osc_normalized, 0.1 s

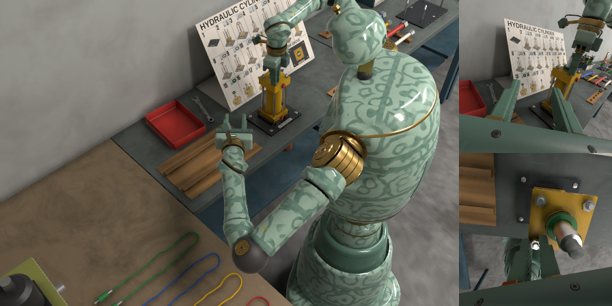R 391 -200 212, 0 0 -100, -7 -100 0, 12. L 434 52 235, 35 -93 -3, -94 -35 0, 44. Base. Camera -29 1064 1271, 30 -61 -73, -92 -40 -4

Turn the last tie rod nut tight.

[0.003, -0.002, 0.000, -0.001, 0.000, -0.332, 1.00, 0.000, 0.000, 0.000, 0.000, 0.000, 0.000, 0.20, 0.000, 0.000, 0.000]
